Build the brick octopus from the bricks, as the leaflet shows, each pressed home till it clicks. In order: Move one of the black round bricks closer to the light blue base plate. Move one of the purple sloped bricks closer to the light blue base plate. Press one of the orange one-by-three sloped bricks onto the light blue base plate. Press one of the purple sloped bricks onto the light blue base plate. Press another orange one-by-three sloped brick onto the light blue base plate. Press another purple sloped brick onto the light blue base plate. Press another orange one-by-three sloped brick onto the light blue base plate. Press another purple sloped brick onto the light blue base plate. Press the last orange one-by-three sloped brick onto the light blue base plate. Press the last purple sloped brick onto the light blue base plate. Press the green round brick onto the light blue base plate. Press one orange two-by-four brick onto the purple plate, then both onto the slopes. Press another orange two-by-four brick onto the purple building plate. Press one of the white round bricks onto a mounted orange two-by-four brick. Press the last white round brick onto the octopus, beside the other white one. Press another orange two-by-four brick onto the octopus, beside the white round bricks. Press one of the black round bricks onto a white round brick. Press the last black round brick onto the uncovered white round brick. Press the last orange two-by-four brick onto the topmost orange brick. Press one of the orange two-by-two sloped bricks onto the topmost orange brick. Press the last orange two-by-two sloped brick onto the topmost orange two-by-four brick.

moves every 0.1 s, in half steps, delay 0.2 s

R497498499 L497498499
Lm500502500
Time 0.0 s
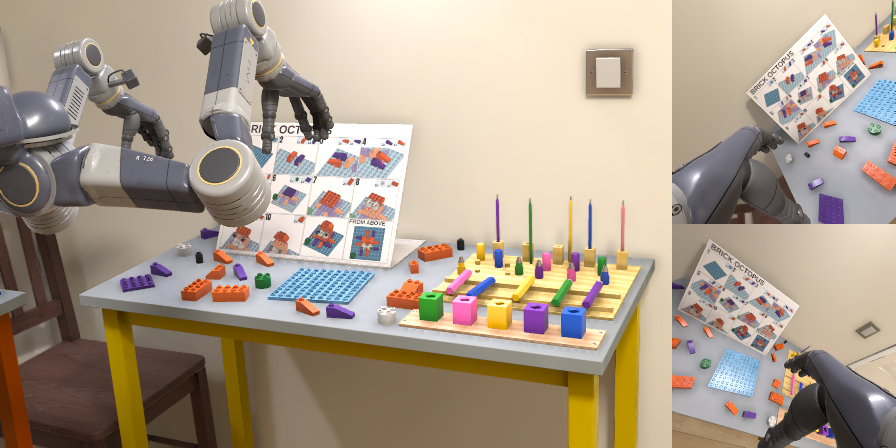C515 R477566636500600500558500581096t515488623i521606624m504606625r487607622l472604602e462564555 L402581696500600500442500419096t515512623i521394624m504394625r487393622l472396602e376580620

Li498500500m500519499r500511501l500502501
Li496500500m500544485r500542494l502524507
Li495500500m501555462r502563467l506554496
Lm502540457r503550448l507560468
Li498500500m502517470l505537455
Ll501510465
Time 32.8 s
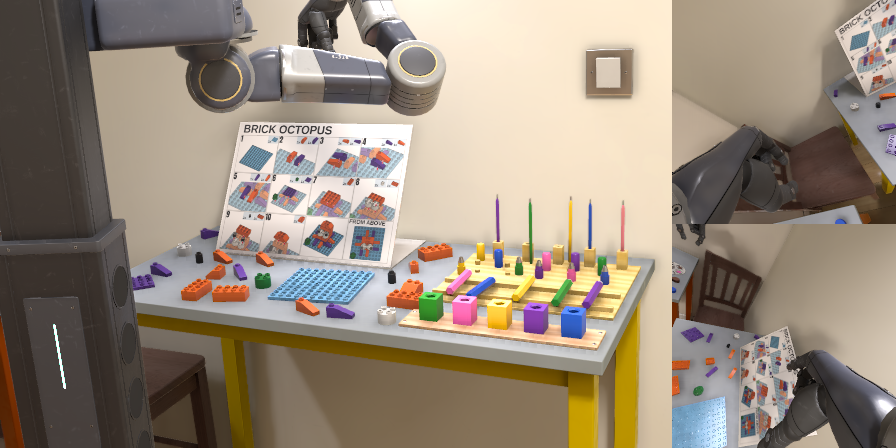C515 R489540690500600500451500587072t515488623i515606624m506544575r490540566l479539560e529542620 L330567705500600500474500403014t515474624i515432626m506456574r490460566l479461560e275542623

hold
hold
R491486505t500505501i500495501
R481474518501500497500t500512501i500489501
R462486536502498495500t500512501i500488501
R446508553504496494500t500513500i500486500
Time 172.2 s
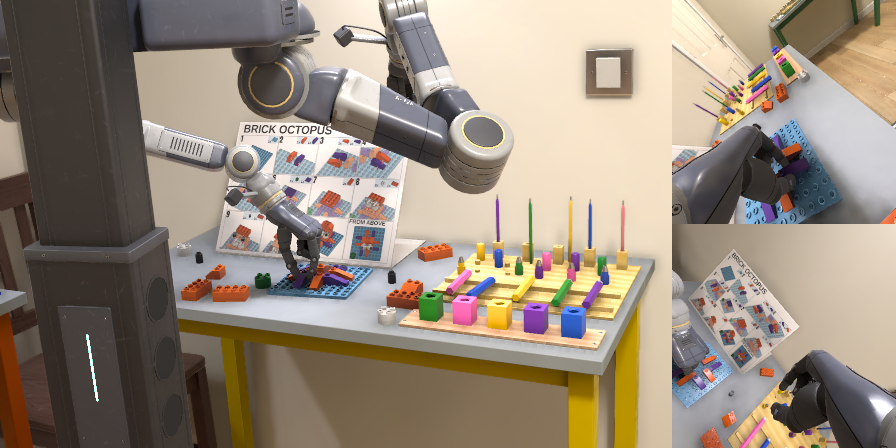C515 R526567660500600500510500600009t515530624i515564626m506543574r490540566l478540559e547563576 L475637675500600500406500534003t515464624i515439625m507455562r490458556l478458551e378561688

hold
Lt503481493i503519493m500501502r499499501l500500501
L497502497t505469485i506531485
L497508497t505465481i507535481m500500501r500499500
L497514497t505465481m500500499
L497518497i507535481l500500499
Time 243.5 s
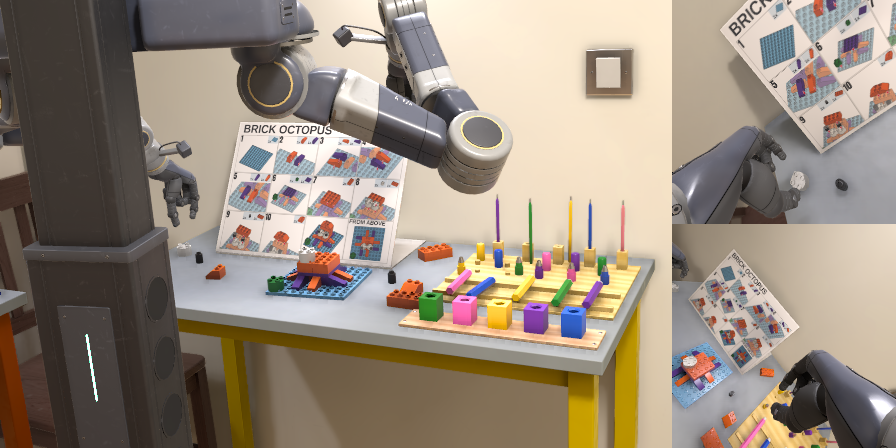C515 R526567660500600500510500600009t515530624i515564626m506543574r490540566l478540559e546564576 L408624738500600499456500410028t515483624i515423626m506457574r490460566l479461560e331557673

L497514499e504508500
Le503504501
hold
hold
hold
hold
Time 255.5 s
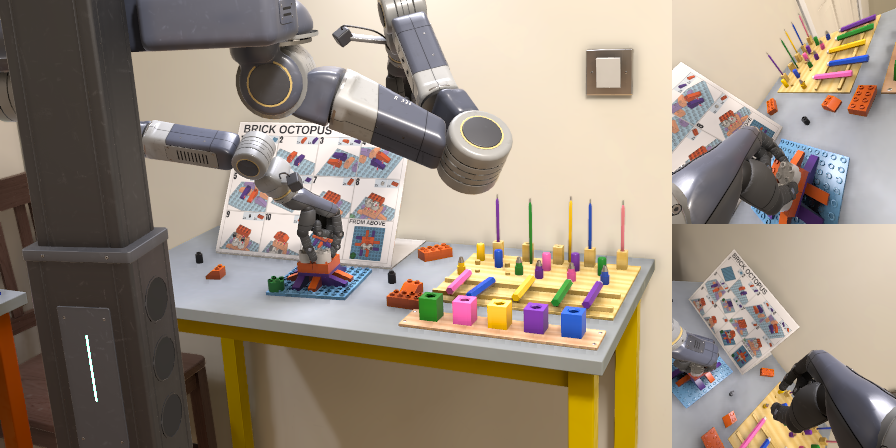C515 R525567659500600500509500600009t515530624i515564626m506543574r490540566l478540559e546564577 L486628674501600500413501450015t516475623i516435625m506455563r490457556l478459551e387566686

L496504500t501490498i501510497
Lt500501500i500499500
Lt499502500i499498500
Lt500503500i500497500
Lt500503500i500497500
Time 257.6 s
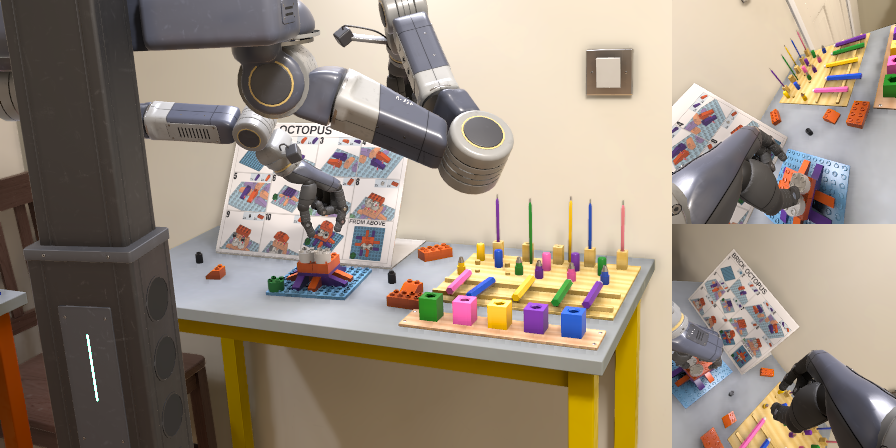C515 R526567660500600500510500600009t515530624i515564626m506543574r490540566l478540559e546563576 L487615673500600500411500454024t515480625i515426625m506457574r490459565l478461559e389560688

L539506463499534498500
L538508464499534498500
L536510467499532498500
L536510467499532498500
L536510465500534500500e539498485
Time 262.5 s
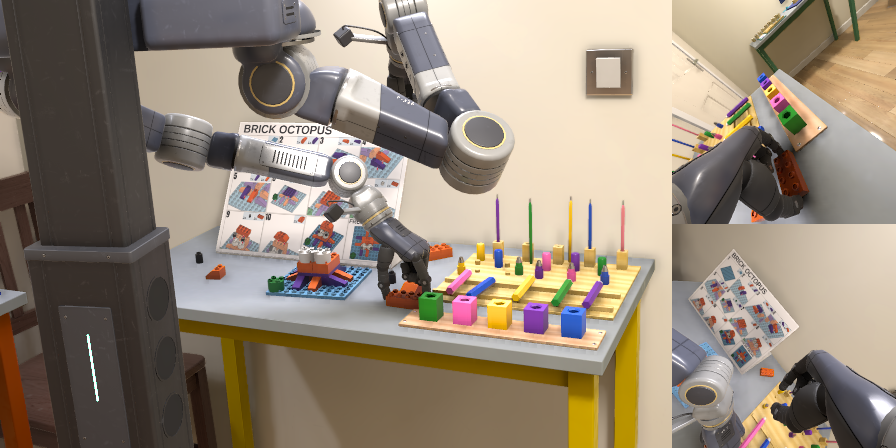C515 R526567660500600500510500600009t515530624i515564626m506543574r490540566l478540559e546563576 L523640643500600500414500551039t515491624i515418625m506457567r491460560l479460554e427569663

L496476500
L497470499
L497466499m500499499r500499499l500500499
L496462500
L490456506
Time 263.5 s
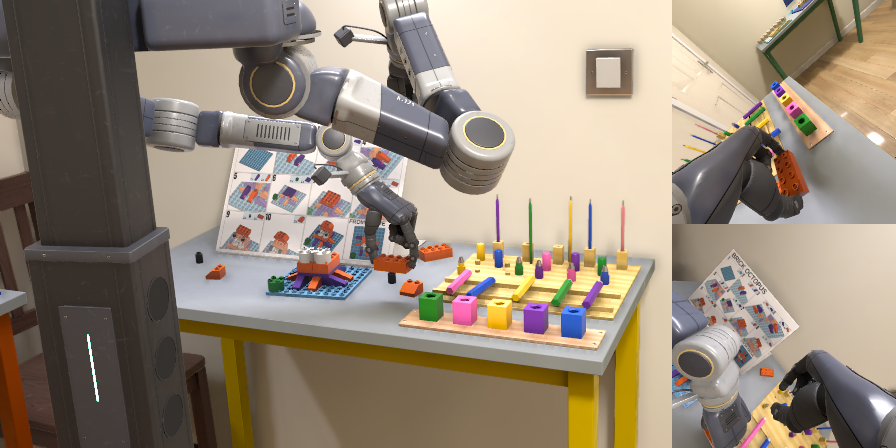C515 R526567660500600500510500600009t515530624i515564626m506543574r490540566l478540559e547563576 L518624647500600500413500549040t515491624i515418625m506455563r490457556l478459551e420562673

L429478572498490501500
L429478572498490501500e427494533
L430480574501490502500e429490527
L431482572501490502500e433494520
L440494562500492500500e442502512
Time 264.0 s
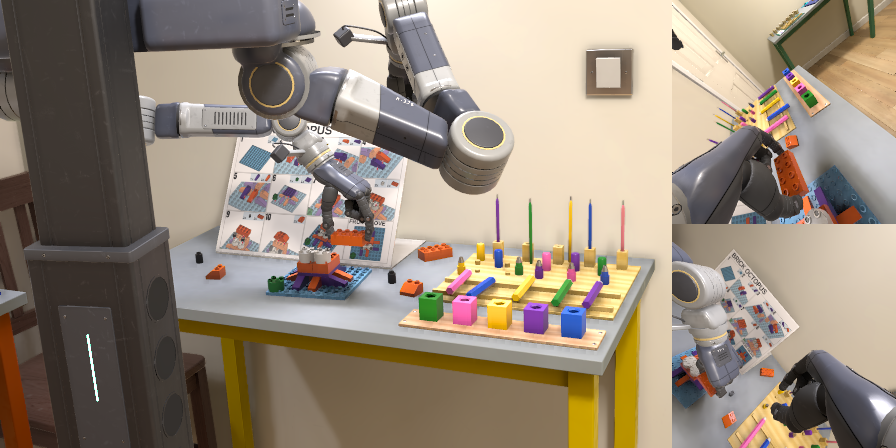C515 R526567660500600500509500600009t515530624i515564626m506543574r490540566l478540559e547564576 L499617668501600500409501541040t515491624i515418625m506455563r490457556l478459551e399561685

L452508549500494500500
L470518529
L485522512
L495516504
hold
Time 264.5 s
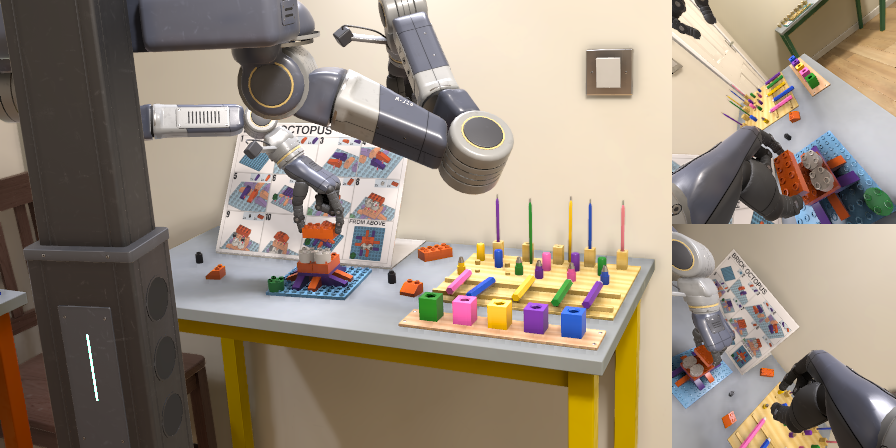C515 R526567660500600500510500600009t515530624i515564626m506543574r490540566l478540559e547564576 L485618683501600500406501534040t515491624i515418625m506455563r490457556l478459551e384562688

hold
hold
L497504497
L497512497
L497514499
L499512498
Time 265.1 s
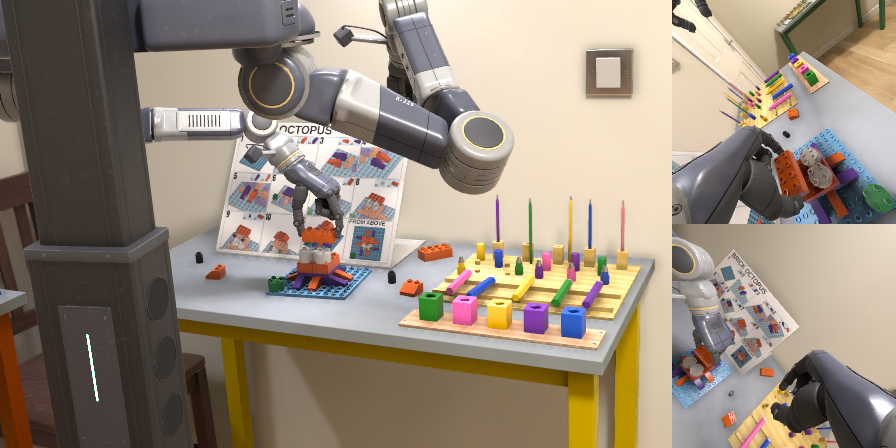C515 R526567660500600500510500600009t515530624i515564626m506543574r490540566l478540559e547564576 L485620684500600500406500534040t515491624i515418625m506455563r490457556l478459551e384563687

L499514498
L497516499
L496514495t500482498
L495510493
L496506495
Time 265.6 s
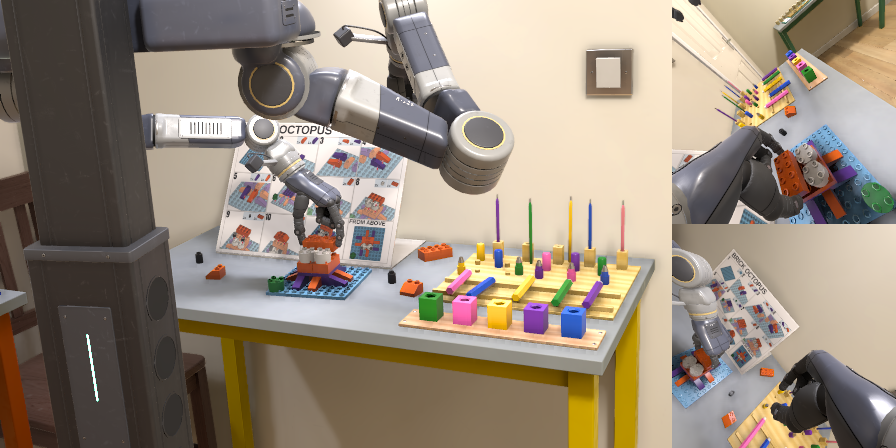C515 R526567660500600500510500600009t515530624i515564626m506543574r490540566l478540559e547564576 L485625684500600500406500534040t515491624i515418625m506455563r490457556l478459551e384566686

hold
L499500498
L499500498500498500500
L499500498500500500500
L497500497500504500500
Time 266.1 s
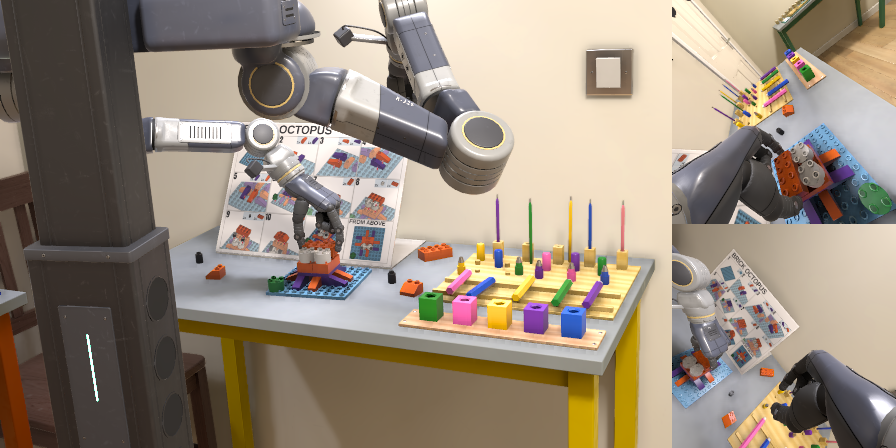C515 R526567660500600500510500600009t515530624i515564626m506543574r490540566l478540559e547564576 L485626683500600500406500534040t514491624i515418625m506455563r490457556l478459551e384567686

L495500498
L493500498500502500500
L494500500500500500500e499494503
L496500501500496500500
L499500503
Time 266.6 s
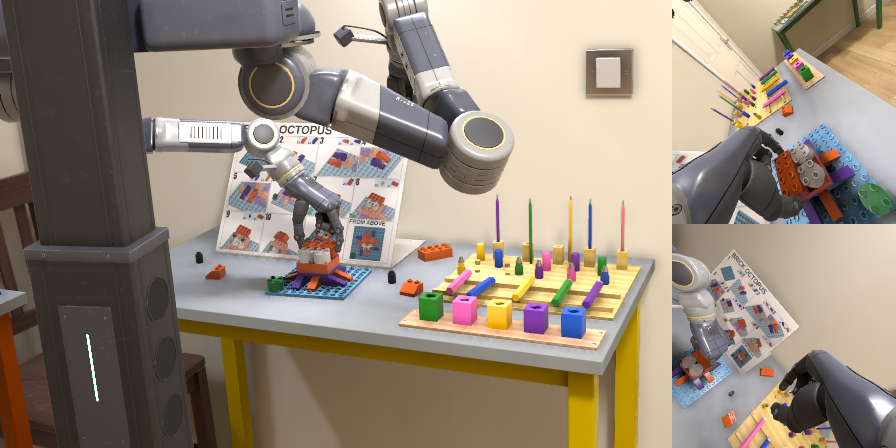C515 R526567660500600500510500600009t515530624i515564626m506543574r490540566l478540559e547564576 L484627683500600500406500535040t514491624i515418625m506455563r490457556l478459551e384567686

L501500502
L504500499500502500500
L503500497500504500500
L500500494
L495500493
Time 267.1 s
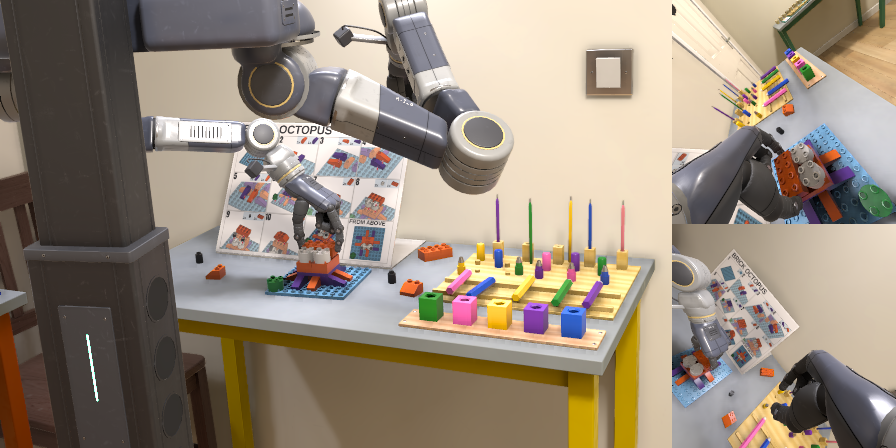C515 R526567660500600500510500600009t515530624i515564626m506543574r490540566l478540559e547564576 L485627683500600500406500535040t514492624i515419626m506455563r490457556l478459551e385566686

L492502497502496499500
L491502499
L494502500t503481499
L499502503500502500500
L501502502
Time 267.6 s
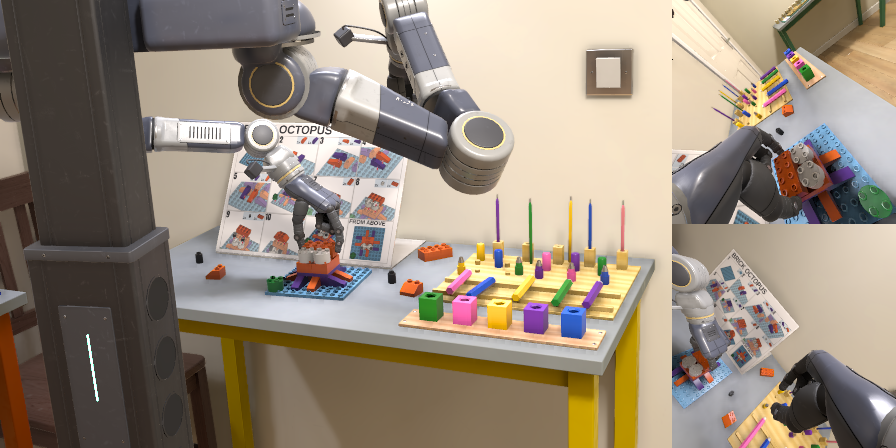C515 R526567660500600500510500600009t515530624i515564626m506543574r490540566l478540559e547564576 L484627682500600500406500534040t513491624i515419625m506455563r490457556l478459551e384566686

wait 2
Lt502470495i503528494r500500501
Lt503459491i504538489
L498508501t503458490i504539488
L497514499t504457489i505540487r500500499
L497520499
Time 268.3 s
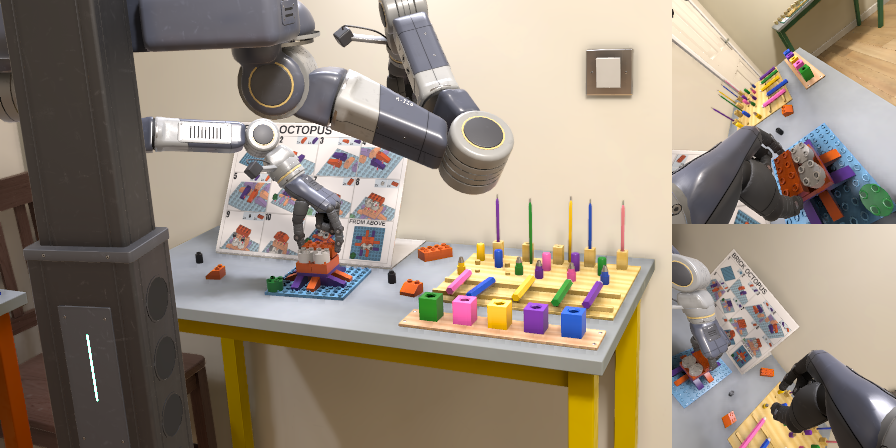C515 R526567660500600500510500600009t515530624i515564626m506543574r490540566l478540559e547564576 L484627683500600500406500535039t515491624i515419625m506455563r490457556l478459551e384566686

L497524499
L495528498
L495528498
hold
hold
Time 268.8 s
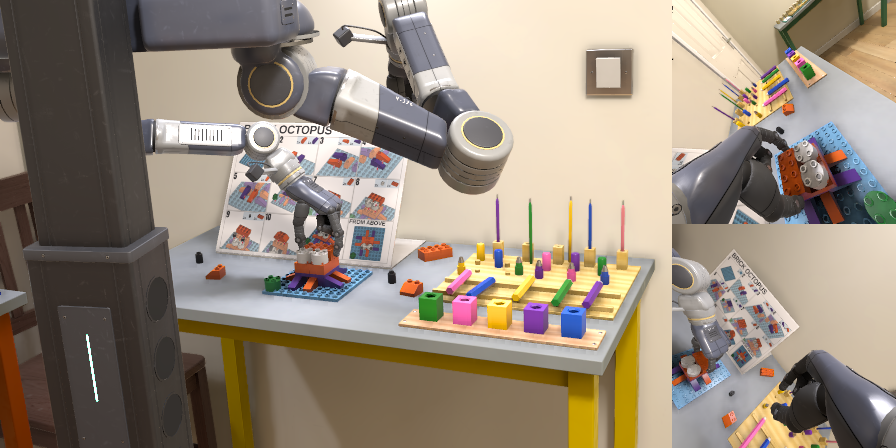C515 R526567660500600500510500600009t515530624i515564626m506543574r490540566l478540559e546564576 L485628683501600500406501534039t516492624i527421626m506455563r490457556l478459551e385567685

hold
L492512497t502462492i493534490
L492500497t501472496i493526494
L495498498t501491500i499509499
Lt502501500i504500500
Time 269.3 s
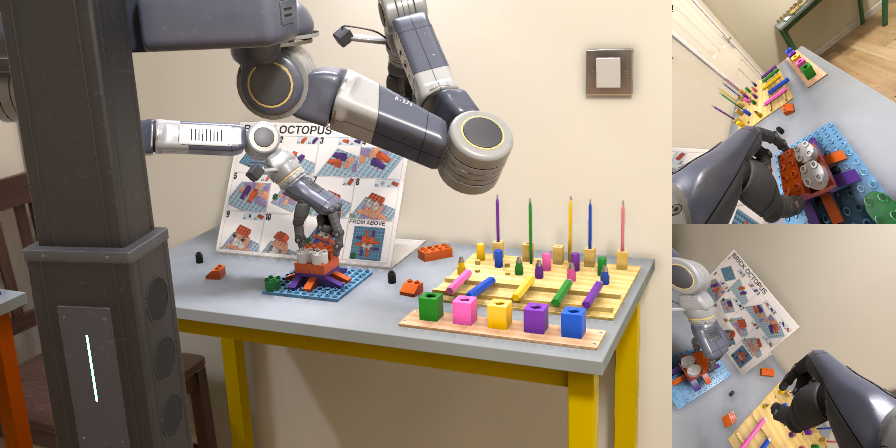C515 R526567660500600500510500600009t515530624i515564626m506543574r490540566l478540559e547564577 L485628683501600500406501534039t516492624i525421625m506455563r490457556l478459551e385567686

Lt502502500i504499500
Lt501503500i503498500
Lt501504500i503497501
L497498499t500503500i498493501m500501505r500502504l500501501
Lt499500500i494495500m500500506r500501504l501502505
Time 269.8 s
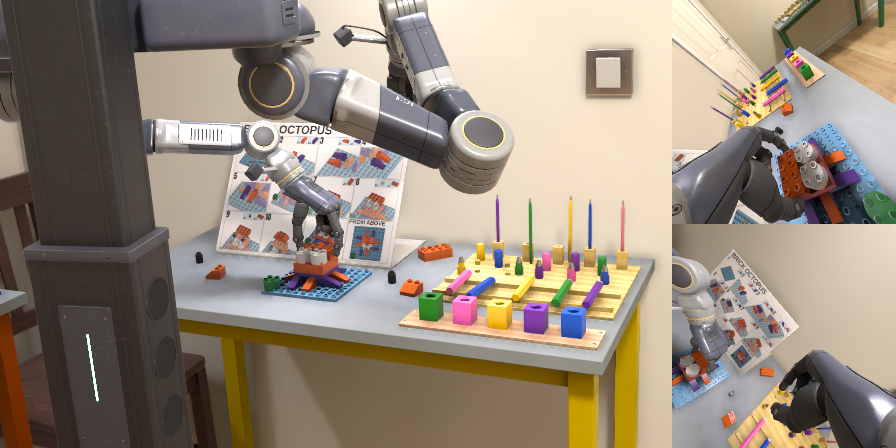C515 R526567660500600500510500600009t515530624i515564626m506543574r490540566l478540559e547563576 L484628683500600500406500535044t516495624i526418626m506455563r490457556l478459551e384567686

Lt499498500i492498499m500500506r500502507l500501504
L497494499i494500499m500500506l500501503
L497492499t499494500i494502499m500501505r500501505l500501505
Lt500494501i496505500m500501504
Lt500494500i498506500l501500503
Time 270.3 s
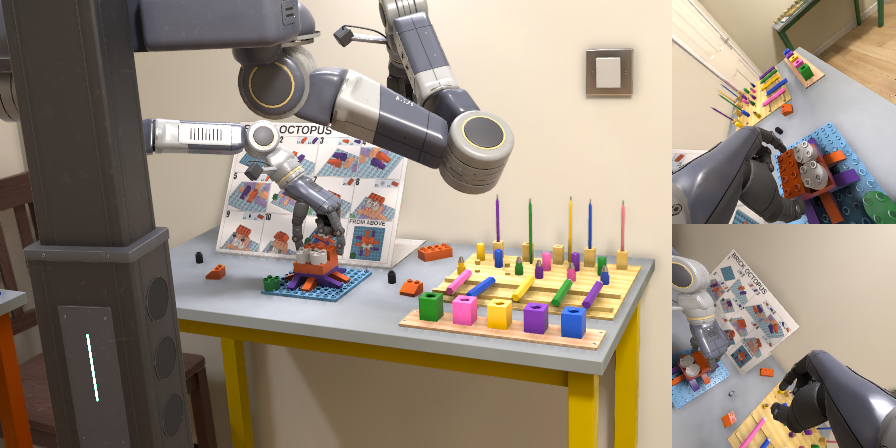C515 R526567660500600500510500600009t515530624i515564626m506543574r490540566l478540559e547563576 L484627683500600500406500535048t516496624i520412626m506455570r490459562l478460555e384567686

L499498498t500501500i499506500
Lt500496500i500505500e503492503
L497498499t501486499i501513499m500500497r500500498l500500498
Lt501476498i502520498r500500497
Lt501476497i502521497m500500497l501500497
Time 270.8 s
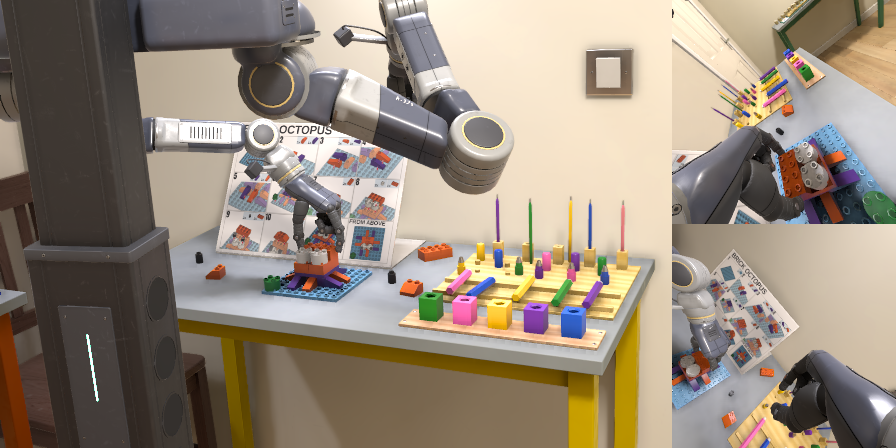C515 R526567660500600500510500600009t515530624i515564626m506543574r490540566l478540559e547563576 L484627683500600500406500535042t515493624i515417625m506457574r490460566l479461560e384566686

Lt501475497i502523497m500500497r500500497
L499494498m500500497r500500497l501499497
L499490498i502524496m500500497r500500497
L497490499m500500497r500500497l500500498
L497492499m500500497r500499497l500500498
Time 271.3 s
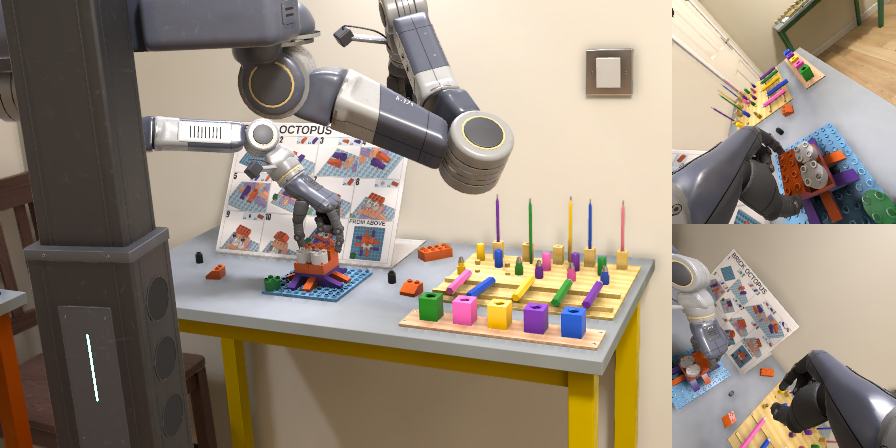C515 R526567660500600500510500600009t515530624i515564626m506543574r490540566l478540559e547563576 L484626683500600500406500535039t515490624i516417625m506456569r490460561l479461556e384566686

hold
Lt503475497m500500497r499499498l500499498
L497496499
hold
L497498499m500499499r500499499l500499499
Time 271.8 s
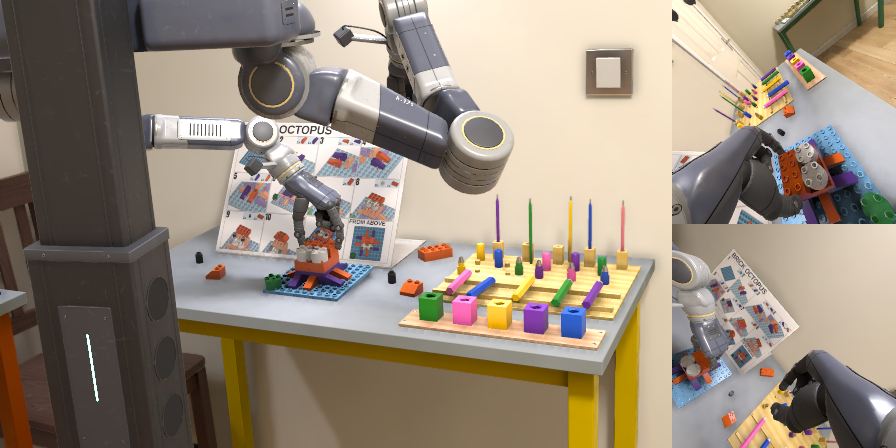C515 R526567660500600500510500600009t515530624i515564626m506543574r490540566l478540559e547563576 L484625683500600500406500535039t515491624i516418625m506456565r490459558l479460553e384565687

Lt502474496i502524496
L497502499t502462491i503536491r500498499
L497506499t503458490i504540489
L497508499t503458489i504541488
L497510499
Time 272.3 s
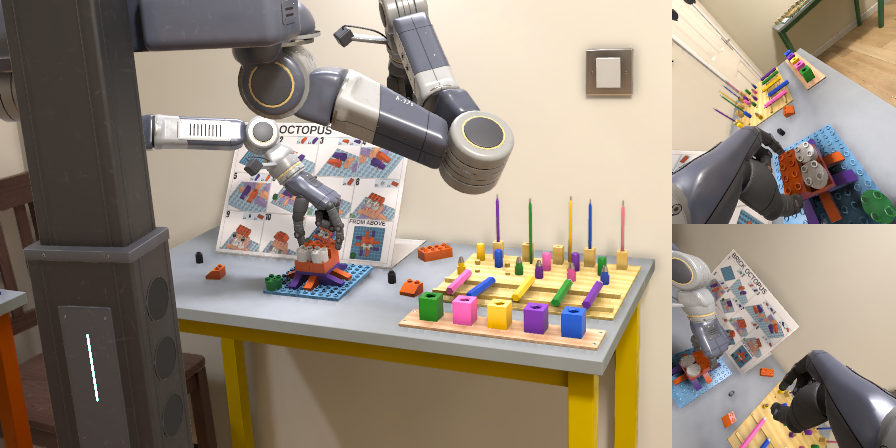C515 R526567660500600500510500600009t515530624i515564626m506543574r490540566l478540559e547563576 L484625683500600500406500535039t515490624i515418625m506455563r490458556l478459551e384565686

L497512499
L497516497
L497522497498500501500
L497526497
L497526497
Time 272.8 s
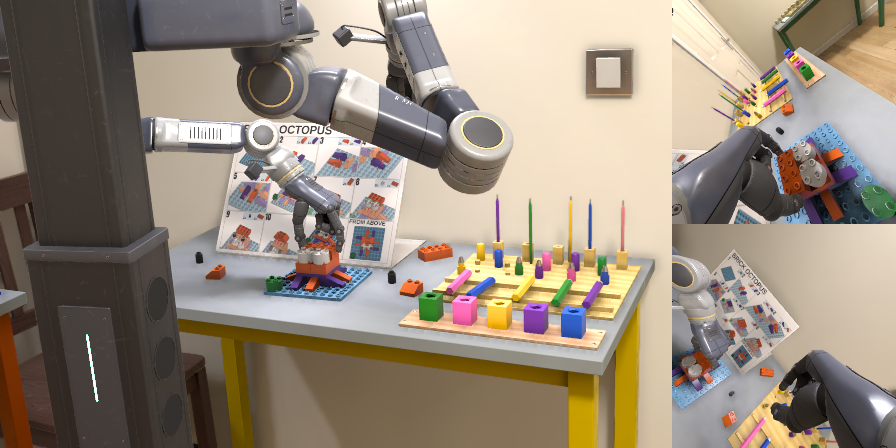C515 R526567659500600500510500600009t515530624i515564626m506543574r490540566l478540559e546563576 L484627683501600501406500535038t516490624i513418625m506455563r490457556l478459551e385566686

hold
L495526498
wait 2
L495518498
L495508498t502461492i506536491
L495504498t501482498i503517498
L495504498500500500500t500501500i499500500
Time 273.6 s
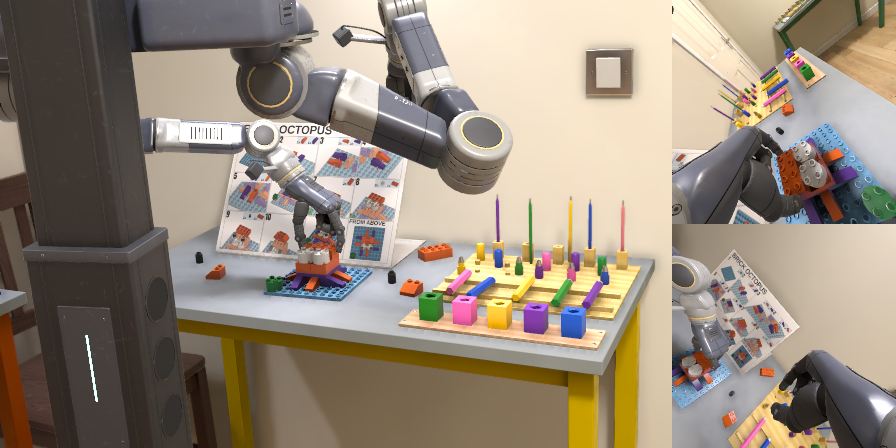C515 R526567660500600500510500600009t515530624i515564626m506543574r490540566l478540559e547564577 L485627683500600500406500535038t516490624i513419625m506455563r490457556l478459551e385567686

Lt500502500i500499500
Lt500503500i500498500
Lt500503500i500497500
Lt500505500i501493500m500501504r500501502l500501502
Lt499503500m500501507r500502506l500502505
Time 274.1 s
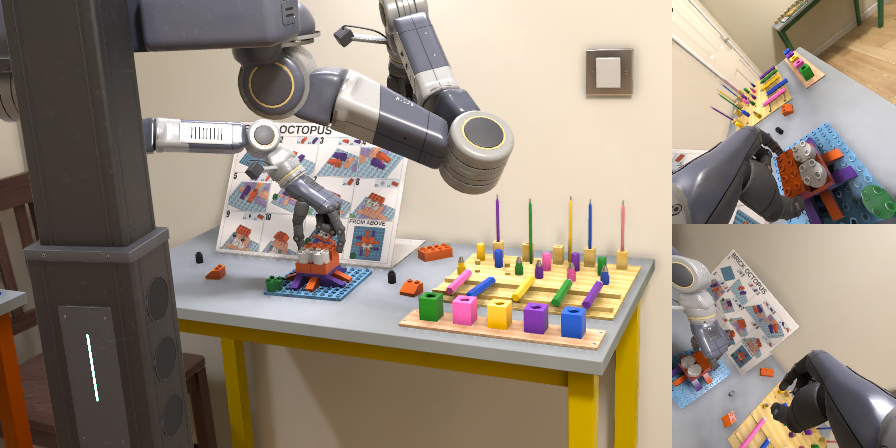C515 R526567660500600500510500600009t515530624i515564626m506543574r490540566l478540559e547563576 L484627683500600500406500535043t516494624i513416625m506455563r490457556l478459551e385567686

Lt499501500i501498500m500501507r500501505l500501504
Lt499499500i501501500m500500506r500501503
Lm500500504r500500502l501500502
L499496498t500499500m500500503r500500502
L499490498t500499500r500500502
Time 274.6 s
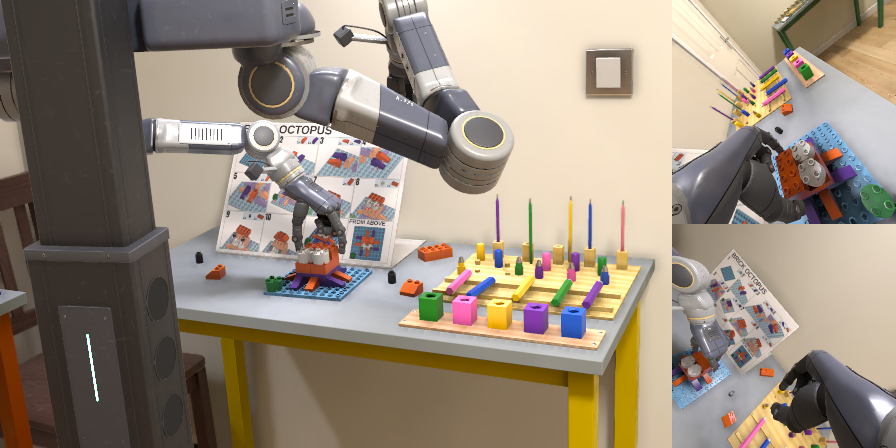C515 R526567660500600500510500600009t515530624i515564626m506543574r490540566l478540559e547563576 L484628683500600500406500535049t515497624i514410625m506457571r490459561l478460555e385567686

L497482499r500500502l500500502
L497476499r500500502
L497472499r500500502e501482508
L497468499l500500501e499478509
L497472499r500501501
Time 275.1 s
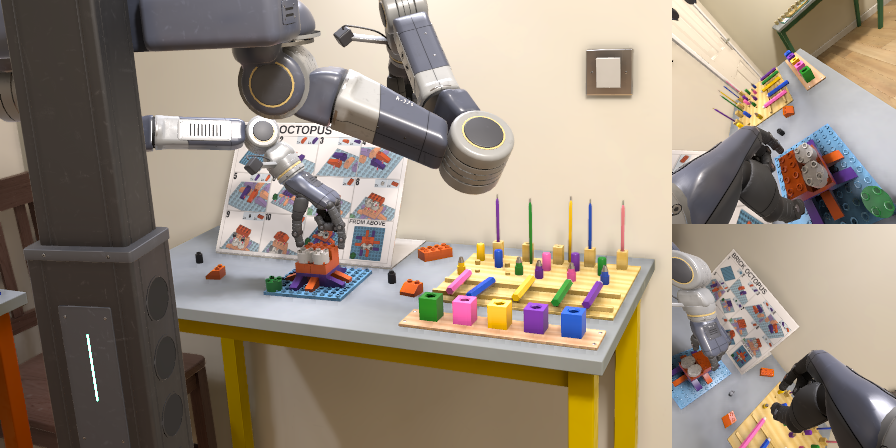C515 R526567660500600500510500600009t515530624i515564626m506543574r490540566l478540559e547563576 L484624683500600500406500535047t515496624i515411625m506457574r490459564l478460558e384566686

L497478499
L491474504500498500500
L480460510500496500500t500498500i500504500
L456464526500492500500t500489500i500512500l501501500
L428478541500486500500t500487500i500514500e431492503
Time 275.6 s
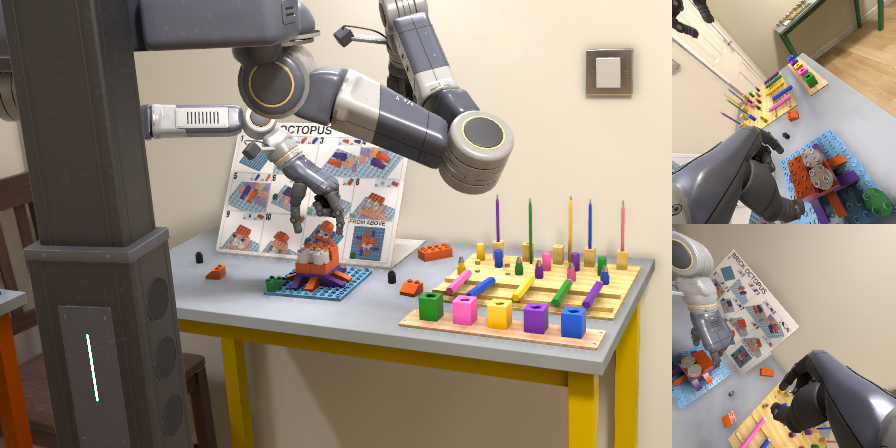C515 R526567660500600500510500600009t515530624i515564626m506543574r490540566l478540559e546563576 L484617683500600500406500534047t515496624i515411625m506457574r490460566l478460559e383561688

L413494551500482500500t500488500i500513500e418498498
L409506552500480500500t500490500i500510500e417506489
L409512552500480500500t500491500i500504500e420510482
L410512554500480500500t500497500i500504500e424510476
L410514554500480500500t501496499i501507499e430508474
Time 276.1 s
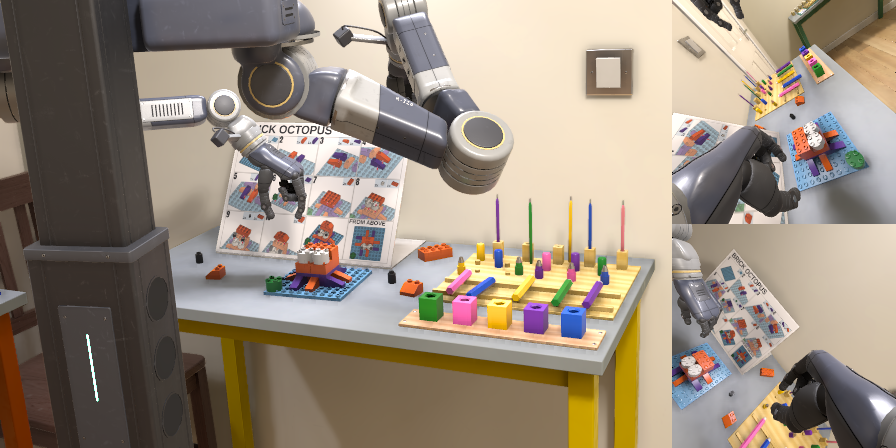C515 R526567660500600500509500600009t515530624i515564626m506543574r490540566l478540559e547564576 L465613695500600500402500521024t515481624i515428625m506457574r490460566l479461559e364560688

L410514554500478500500t500501500i500500501e433506472
L409514552500478500500t501495499i501504499e441508469
L409514552500480500500t501484496i502515496m500500498r500499498l500499498e447510467
L411518554500480500500t500501500i500501500m500500501r500500501l500500501e455512468
L411522554501482502500t499504502i499494502m500500501r500500501l500500501e463510471
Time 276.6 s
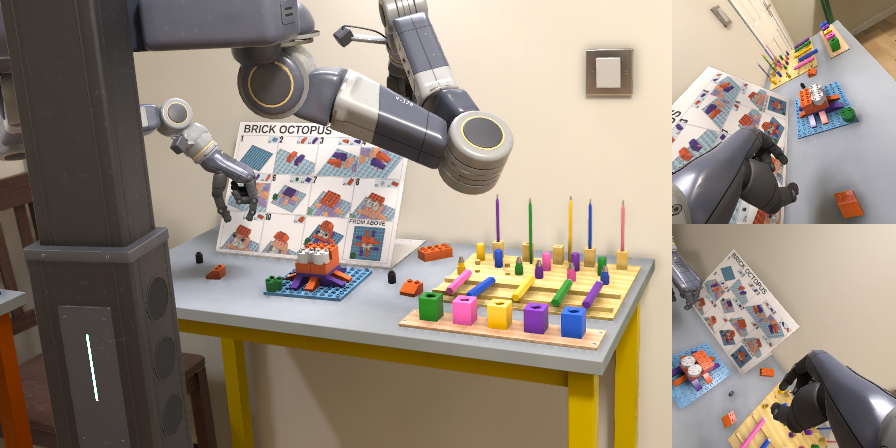C515 R526567660500600500510500600009t515530624i515564626m506543574r490540566l478540559e546564576 L440616710501600500400501500016t515476624i515432625m506457574r490460566l479461559e344563679

L423530545501484502500e474512476
L444536532500488500500t500502501e486516480
L465536520500494500500
L482532509
L494522502
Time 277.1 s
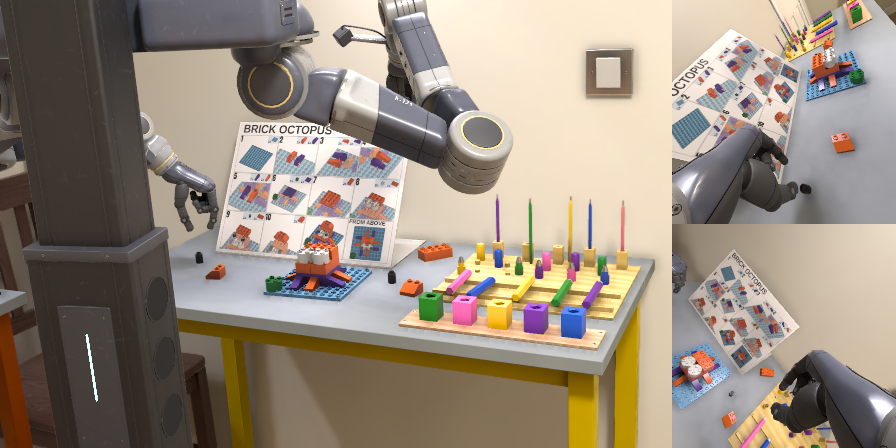C515 R526567660500600500510500600009t515530624i515564626m506543574r490540566l478540559e547563576 L419624723500600500401500485015t515475625i515432626m507457574r490460566l479461560e334566671

hold
L501500497500498500500
L499498498
hold
L499508498
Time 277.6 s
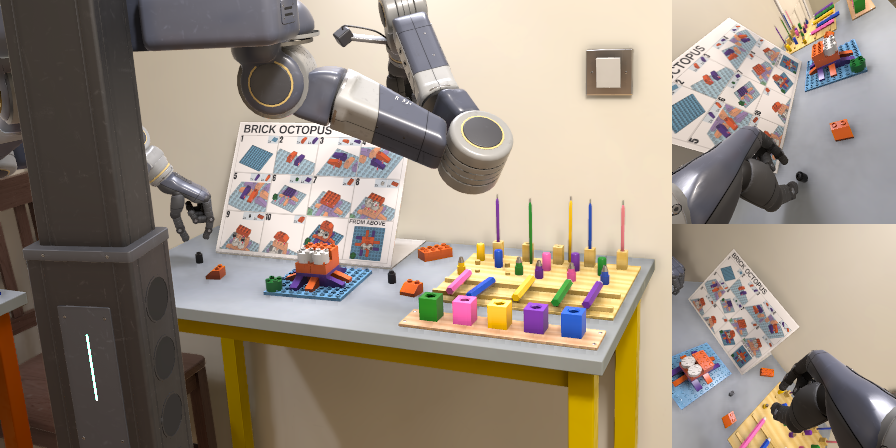C515 R526567660500600500510500600009t515530624i515564626m506543574r490540566l478540559e546564576 L416629725500600500401500483015t515474625i515432626m507457574r490460566l479461560e335569670

L499522498
L501530497
L499532498
L499530498
L497526499e507506502
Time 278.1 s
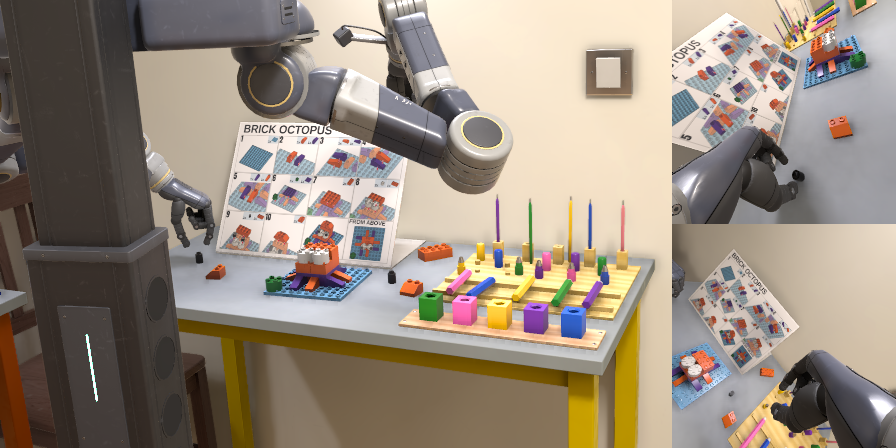C515 R526567660500600500510500600009t515530624i515564626m506543574r490540566l478540559e546563576 L416633724500600500401500483015t515474625i515432626m507457574r490460566l479461560e336571669

L499518498
L499512498
L499506498
L499502498
hold
